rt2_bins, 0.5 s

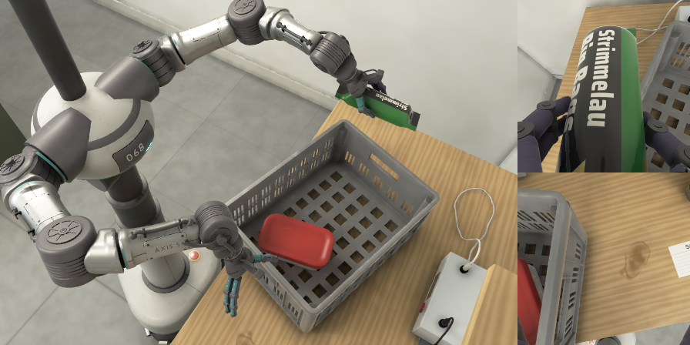R 476 -106 221, 47 -6 -88, -13 -99 0, 83, tips 0 -64 87, 8 63 88, -8 63 88. L 496 365 284, 64 27 -72, 13 -96 -25, 43, tips 0 29 96, 8 -26 97, -8 -25 97. Camera 613 -323 1016, -28 46 -84, 85 53 1

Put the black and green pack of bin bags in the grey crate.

0 128 128 128 128 128 128 0 128 128 128 128 128 128 128 128 128 145 42 124 125 143 92 168 128 128 128 128 128 128 128 128 128
